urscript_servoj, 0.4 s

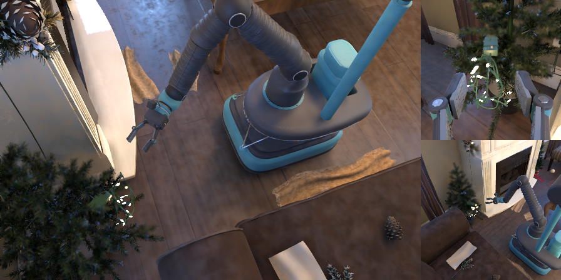R joints 5 36 123 133 65 16, 695 98 471, 78 60 -17, 60 -80 -1, 56. Torso joints 84. Camera 694 669 1532, -20 -42 -89, -94 34 5
servoj([0.0898, 0.6354, 2.1384, 2.3184, 1.1336, 0.2782])
rq_move(105)
set_torso([0.084])

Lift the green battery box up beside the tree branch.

halt
